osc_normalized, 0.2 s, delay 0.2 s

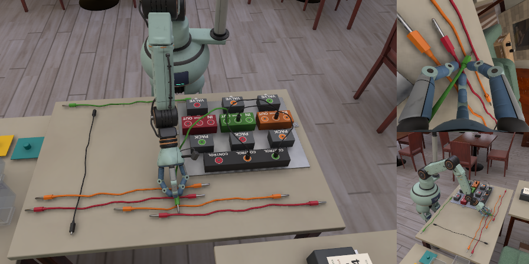R 660 57 21, 75 15 -65, 49 -79 38, 20, tips 0 -18 148, 16 9 147, -15 8 146. Base. Camera 1131 138 884, -65 -1 -76, -3 100 1

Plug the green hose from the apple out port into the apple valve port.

[0.000, 0.000, -0.005, 0.000, 0.000, 0.000, 0.71, 0.000, 0.000, 0.000, 0.000, 0.000, 0.000, 0.000, 0.000, 0.000, 0.000, 0.000, 0.000]
